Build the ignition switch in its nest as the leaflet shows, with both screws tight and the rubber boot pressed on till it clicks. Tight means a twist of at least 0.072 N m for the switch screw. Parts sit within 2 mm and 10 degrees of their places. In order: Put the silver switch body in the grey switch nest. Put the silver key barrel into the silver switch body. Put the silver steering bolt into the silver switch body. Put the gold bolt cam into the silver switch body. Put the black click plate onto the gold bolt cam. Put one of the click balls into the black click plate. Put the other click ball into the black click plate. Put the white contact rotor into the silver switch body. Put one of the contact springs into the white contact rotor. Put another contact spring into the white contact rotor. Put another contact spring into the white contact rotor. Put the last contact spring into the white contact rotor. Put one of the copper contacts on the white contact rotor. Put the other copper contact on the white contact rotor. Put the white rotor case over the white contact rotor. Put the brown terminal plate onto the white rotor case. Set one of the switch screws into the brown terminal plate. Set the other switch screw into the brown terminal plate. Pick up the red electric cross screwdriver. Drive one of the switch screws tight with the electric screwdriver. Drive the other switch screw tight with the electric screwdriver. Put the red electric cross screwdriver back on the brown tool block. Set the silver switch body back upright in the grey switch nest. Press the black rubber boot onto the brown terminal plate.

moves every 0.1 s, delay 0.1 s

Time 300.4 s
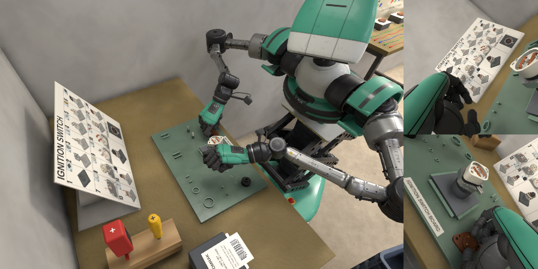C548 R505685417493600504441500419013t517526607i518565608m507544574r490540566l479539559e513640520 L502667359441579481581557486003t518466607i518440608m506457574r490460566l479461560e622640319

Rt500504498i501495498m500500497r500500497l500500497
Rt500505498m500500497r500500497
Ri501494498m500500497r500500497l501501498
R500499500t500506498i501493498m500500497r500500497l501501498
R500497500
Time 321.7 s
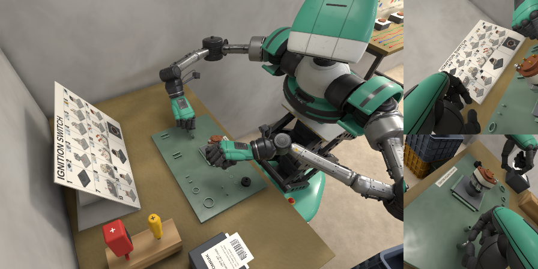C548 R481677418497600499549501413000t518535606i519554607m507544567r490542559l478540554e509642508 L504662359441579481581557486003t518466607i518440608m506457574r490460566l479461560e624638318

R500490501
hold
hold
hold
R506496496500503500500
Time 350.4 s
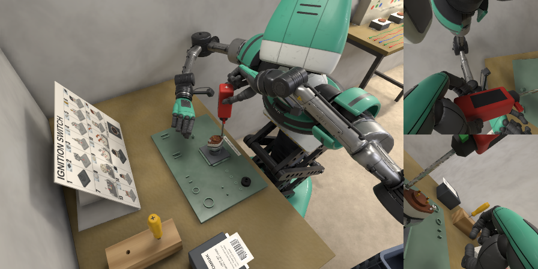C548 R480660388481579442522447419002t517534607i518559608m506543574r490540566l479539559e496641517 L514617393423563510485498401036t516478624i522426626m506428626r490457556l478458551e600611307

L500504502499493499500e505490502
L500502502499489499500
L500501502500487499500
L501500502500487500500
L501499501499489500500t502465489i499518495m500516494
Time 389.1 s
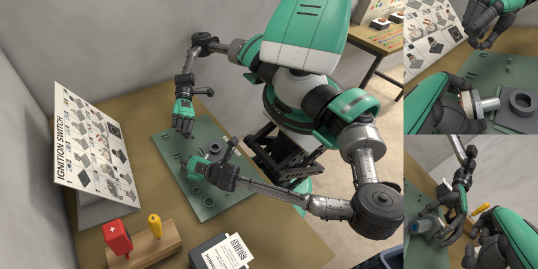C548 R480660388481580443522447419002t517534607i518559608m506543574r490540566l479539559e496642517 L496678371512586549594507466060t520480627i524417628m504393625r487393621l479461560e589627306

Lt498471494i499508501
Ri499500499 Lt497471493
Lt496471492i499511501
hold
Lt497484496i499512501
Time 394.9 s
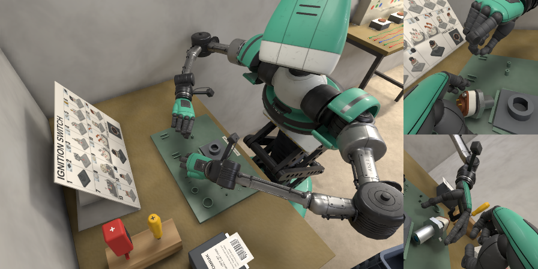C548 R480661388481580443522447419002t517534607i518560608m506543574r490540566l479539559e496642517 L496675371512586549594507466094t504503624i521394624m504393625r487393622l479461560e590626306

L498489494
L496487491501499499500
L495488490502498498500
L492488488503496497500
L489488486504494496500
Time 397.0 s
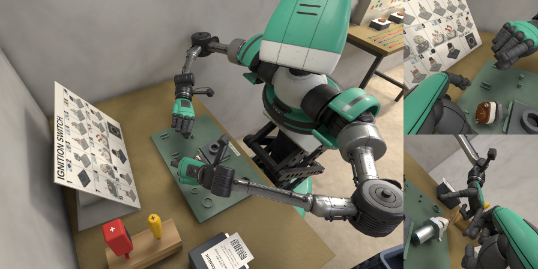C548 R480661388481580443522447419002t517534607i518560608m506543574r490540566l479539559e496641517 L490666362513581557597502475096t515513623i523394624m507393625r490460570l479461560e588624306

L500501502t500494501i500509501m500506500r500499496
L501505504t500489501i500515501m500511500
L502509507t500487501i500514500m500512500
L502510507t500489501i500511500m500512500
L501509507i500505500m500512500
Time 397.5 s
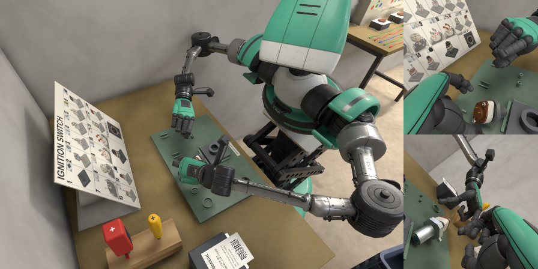C548 R480661388481580443522447419002t517534607i518560608m506543574r490540566l479539559e496641517 L491669365513581557597502475074t515499626i523412625m506407625r490460566l479461560e588625306

L501508506i500506500m500510500
L501507506t500497498m500505500
L501506505t500496499i500501500m500501500
L502505505t500493500i500505500m500505499r500500499l500500499
L502505504t500499500i500501500m500501500r500501500l501500500
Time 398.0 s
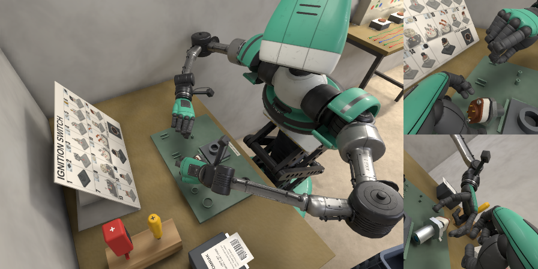C548 R480661388481580443522447419002t517534607i518560608m506543574r490540566l479539559e496641517 L491672367513581557597502475059t515492624i523418625m506417625r490460566l479461559e588626306

L501506504t500496500i500502500m500502500r500501500l501500500
L501506504t500498500i500498500m500499500r500500501l500500501
L501505504m500499500
hold
hold
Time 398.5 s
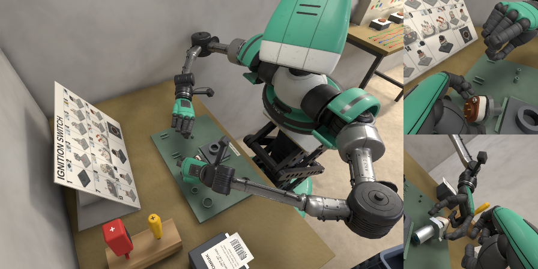C548 R480661388481580443522447419002t517534607i518560608m506543574r490540566l479539559e496641517 L491675369513581557597502475056t515489624i523418625m506418625r490460567l479461560e587627306

hold
Lt500495500i500505500m500505500r500500499
hold
Lt500495500i500505500m500505500
Lt500496500i500505500m500505500
Lt500496500i500505500m500505500
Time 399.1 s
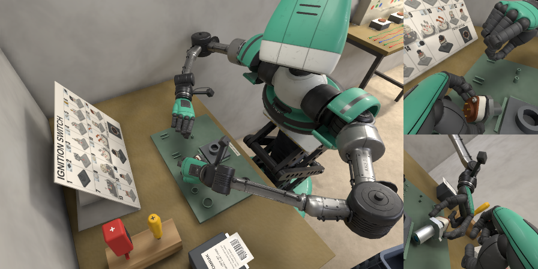C548 R480661388481580443522447419002t517534607i518560608m506543574r490540566l479539559e496641517 L491675369513581557597502475044t515483625i523424625m506424625r490460566l479461560e587627306

Lt500496500i500505500m500505500
Lt500496500i500505500m500505500
Lt500496500i500505500m500505500
Lt500495500i500505500m500505500
Lt500494500i500500499m500506500
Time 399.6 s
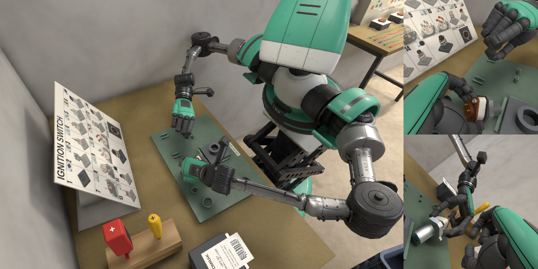C548 R480661388481580443522447419002t517534607i519561609m506543573r491540567l479539559e496641517 L491675369513581557597502475037t515481625i524429626m506429626r490460566l478461560e587627306

Lt500492499
Lt500492499i500499500m500507499
Lt499496499i500499501m500508499
Lt499497499i500499500
Lm500509499
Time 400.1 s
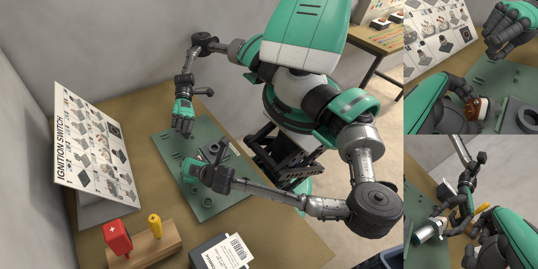C548 R480661388481580443522447418002t517534607i518560608m506543574r491540567l479539559e496641517 L491675369513581557597502475035t515481625i524428626m506433627r490460566l478461560e587627306

Lt500497500m500510498
Lt500493499i500502500m500506497
Lt500483497i499506499m499509495r500499498l501500497
Li499507499m499510495r500500497
Lt500483496r500500497
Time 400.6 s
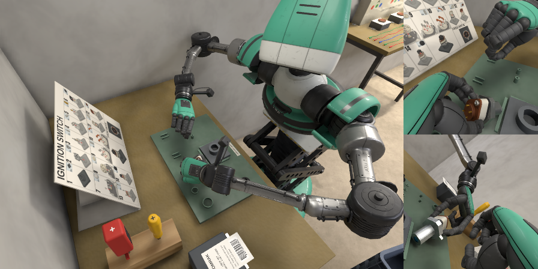C548 R480661388481580443522447419002t517534607i519560608m506543574r491540567l479539559e496641517 L491675369513581557597502475033t516480625i524430625m505433627r491460564l478461558e587627306

Li499506499m500514495r500500497l501499498
Lt500482496i499506499r500500497l501499498
Lt500478495i499508499m501516494r499500497l501499498
Lt500476493i498510498m501518493r499500497l500500498
Lt497498500i499500500m501505498r499500506l501501504
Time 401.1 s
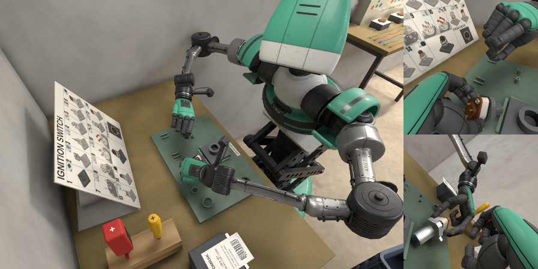C548 R480661388481580443522447418002t517534607i519560608m506543573r491540567l479539559e496641517 L491675368512581557597503476030t518477624i525430625m505433627r490460560l478460555e587627306

Lt497489498i498505499m501509497r500500505l501501504
Lt499479495i498509498m500512495r500499502l501500501
Lt502469490i498515496m500516493r500500497l501500497
Lm500513494r500500497l501499497
Lt503482493i499512497m500508497r500500497l501499498
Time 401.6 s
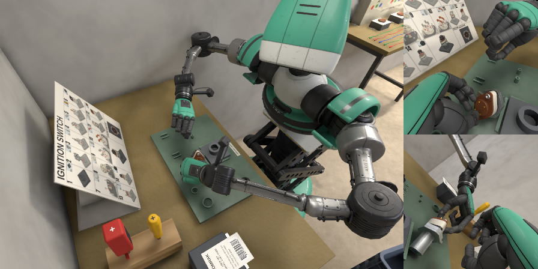C548 R480661388481580443522447418002t517534607i518560608m506543574r490540567l479539559e496641517 L491675369513581557597502475000t517453618i522441622m506449620r490460562l479460556e587627306

Li499506499m500504499r500500497l500500498
Lt498518507i501492503m501492506r500500502l500501502
Lt497515508i501497503m501495506r500500506l500501505
Lt498510506m500498504
Lt499499502i501504501m500504501
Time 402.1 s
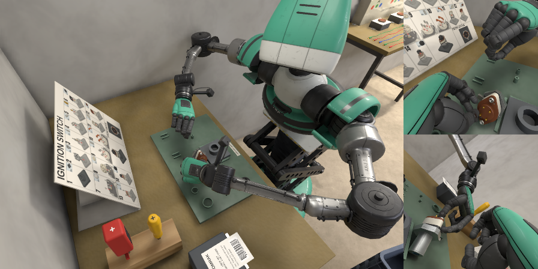C548 R480661388481580443522447419002t517534607i518560608m506543574r490540567l479539559e496641517 L491675369513581557597502475005t515463624i523438626m506447625r490460565l479461559e587627306

Lt500496501i500505500m500503500
Lt500496500i500506500
Lt500496500i500507500
Li500507500
Lt500491497i499505498m499505498r500500499l500500499
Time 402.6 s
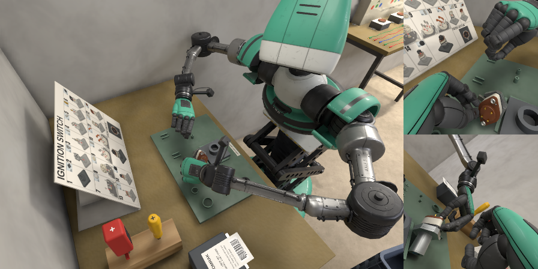C548 R480661388481580443522447419002t517534607i518560608m506543574r490540567l479539559e496641517 L491675369513581557597502475000t516458625i524446626m506449626r490460566l479461560e587627306

Lt501484494i498507496m499508496r500500497l500500497
Lt502480491i497509495m499509494l501500497
Lt503476488i497511495m499510493r500500497l501499497
Lt503480490r500500497l501499498
Lt503486492m499506497r500500497l500500498
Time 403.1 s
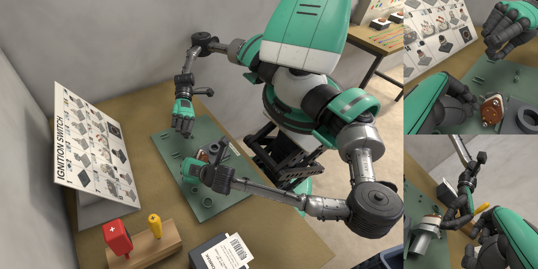C548 R480661388481580443522447419002t517534607i518560608m506543574r490540566l479539559e496641517 L491675369513581557597502475000t515442618i522453623m505458620r490460563l479460556e587627306

Lt500498499i500502499m499499501r500500497l500500498
Lt498509505i502496501m499493504r500500497l500500498
Lt497517508i503493501m500489505r500499497l500499498
Lm499491504r500499499
Li502495501r499498500l500499500
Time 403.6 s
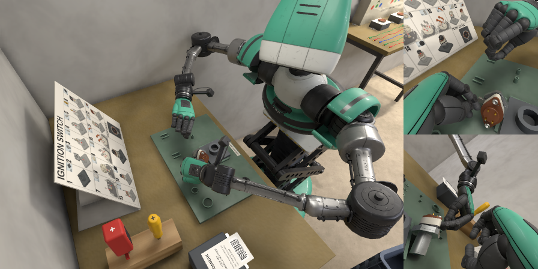C548 R480661388481580443522447419002t517534607i518560608m506543574r490540566l479539559e496641517 L491675369513581557597502475000t516442619i524451622m505456621r490459558l479459553e587627306

Lt497512505m499493503r499499501l500500501
Li502496502r500500502
Lt497512504l500501501
Lt496514504i502497502m499493503r500500502l500501502
Lr500500502
L500499499t496512504i502498501m499494503
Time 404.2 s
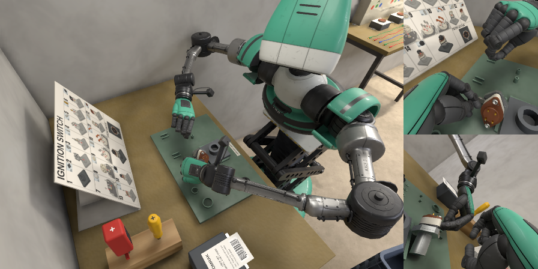C548 R480661388481580443522447419002t517534607i518560608m506543574r490540566l479539559e496641517 L491675369513581557597502475000t515443620i526449624m504455620r490459560l478460555e587627306

L500495497t496518505i502493501m499489504r500500502l501500501
L499490494t496531506i503481503m500474506r500500502l500500502
L498487492t495541505i502472502m498470504r500500502l500500503
L499486491t498529501i501479500m500477501r500500502l500500502
L501487493500499500500t500517499i499487499m501485500r500500502l500500502e506493499
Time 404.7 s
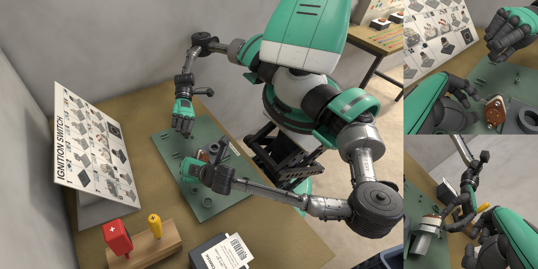C548 R480661388481580443522447419002t517534607i518560608m506543574r490540566l479539559e496641517 L491672367513581557597502475025t512471626i529431627m503432625r490459563l478460557e588626306

L503489496500497501500t501507499i498495499m502492500r500500502e507492499
L505492499500493501500t501504500i497498500m502496500
L506495501500489501500t502501500i497500500r500501501l501501501
L507497502500485501500m501500500
L508497503499483501500i498500500
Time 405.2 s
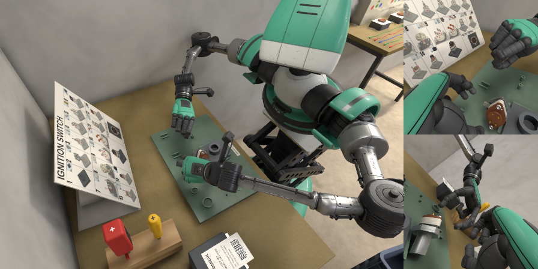C548 R480661388481580443522447419002t517534607i518560608m506543574r490540566l479539559e496641517 L492667365505581558599503486055t513488625i526418626m505418625r490460566l479461560e594622305

L510496504499482502500
L512496506500481502500e519477503
L513496507500481501500t501500499m501501500e515482503
L512497507500481501500e513491501
L511497507499481501500m500501500e510499499
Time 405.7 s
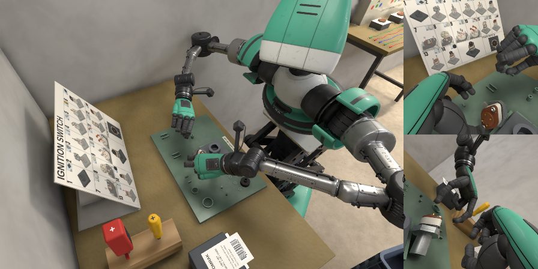C548 R480661388481579442522446419002t517534607i518560608m506543574r490540566l479539559e496641517 L497666367484582555598506519054t514488624i524418626m506418625r490460566l479461560e603613306

L510496506499481501500
L507497505499483501500
L504498503499486501500
L503500504500491501500
L503502505500495501500
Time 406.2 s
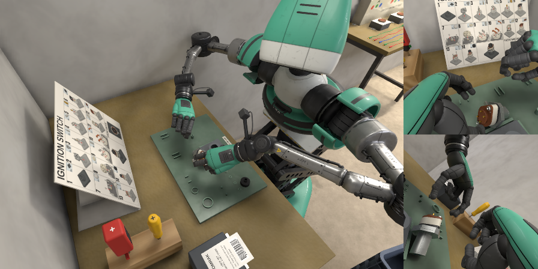C548 R480661388481580443522447419002t517534607i518560608m506543574r490540566l479539559e496641517 L500664369467582547588509546054t515488624i524418626m506419625r490460566l479461560e604615305

L501505506
L498508506500499500500
L498507504
hold
hold
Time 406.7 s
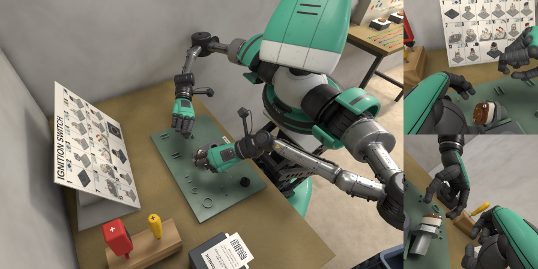C548 R480661388481580443522447418002t517534607i518560608m506543574r490540566l479539559e496641517 L500667372465582546587509549054t515488624i524418626m506419625r490460566l479461560e601615305

hold
L498504503t500499500
L496508505t501492500i499504500m500503500r500500499l500499499
L496511506t500498500i500502500m500502500r499500500
L496510506t500494500i500503500m500503500r499500500e488500502
L497509506t501485498i499508499m500508499r500499498l500500498
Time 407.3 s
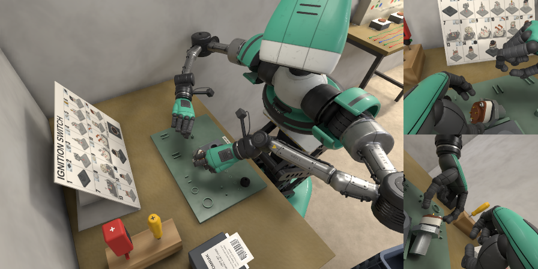C548 R480661388481580443522447418002t517534607i518560608m506543574r490540566l479539559e496641517 L499670374465582546587509549048t515484624i524421626m506421625r490460566l479461559e597616306

L497506504t500497500i500502500m500501500r501500500l500501500
L497506503t500506500i500499500
L497506503t499509501
L498506504
L498504503
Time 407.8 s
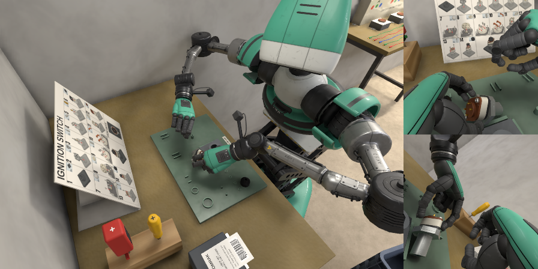C548 R480661388481580443522447418002t517534607i518560608m506543574r490540567l479539559e496641517 L497674376465582546587509549046t515483624i524423625m506423625r491460566l479461559e593617306

L499503502
hold
L500500500
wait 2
L500499499
L499499498
hold
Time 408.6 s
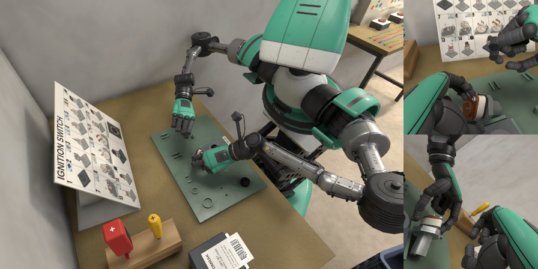C548 R480661388481580443522447419002t517534607i518560608m506543574r490540567l479539559e496641517 L496675376465582546587509549047t515484624i524423625m506422625r491460566l479461559e592618306

hold
hold
Lt500494500i500505500m500504500
hold
Lt500495500i500505500m500505500
Lt500496500i500505500m500504500
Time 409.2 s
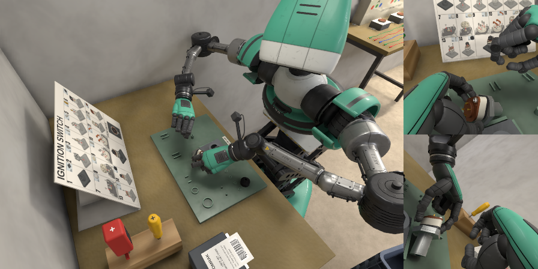C548 R480661388481580443522447419002t517534607i518560608m506543574r490540567l479539559e496641517 L496675376465582546587509549038t515480624i524427625m506426625r491460566l478461559e592618306

Lt500496500i500505500m500504500
Lt500495500i500506500m500505500
Lt500495500i500506500m500505500
Lt500494500i500507500m500506500
Lt500493499i499508499m500506499
